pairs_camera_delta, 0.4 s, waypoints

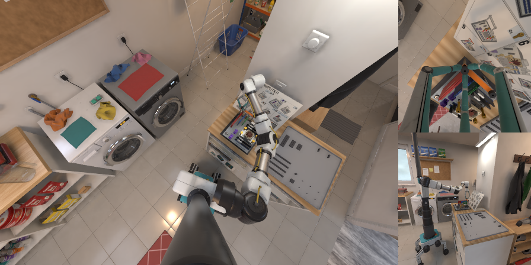R 355 -208 1090, 0 36 93, 89 42 -16, 18, tips 0 -15 198, 14 7 199, -13 9 199. Base. Camera 1064, 0 -36 -93

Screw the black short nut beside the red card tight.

position x=+0 y=+0 z=-1 rotation rx=-0.1 ry=-12.2 rz=-32.4 grip=+8 thumb thumb_x=+0 thumb_y=-4 thumb_z=+0 index index_x=+4 index_y=+4 index_z=+0 middle middle_x=-4 middle_y=+2 middle_z=+0 | base forward=+0 left=+0 turn_left=+0.0
